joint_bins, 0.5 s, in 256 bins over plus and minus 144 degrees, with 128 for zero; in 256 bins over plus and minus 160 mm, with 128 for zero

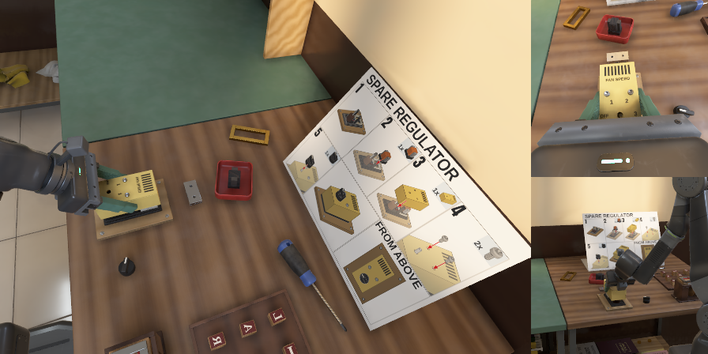R joints 43 24 125 -96 28 -49, 316 -372 803, 4 -68 -73, -100 -6 0, 59. Torso joints 274. Camera -70 -470 1363, 52 -27 -81, -30 -95 12

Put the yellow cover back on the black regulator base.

128 129 128 126 128 130 115 128
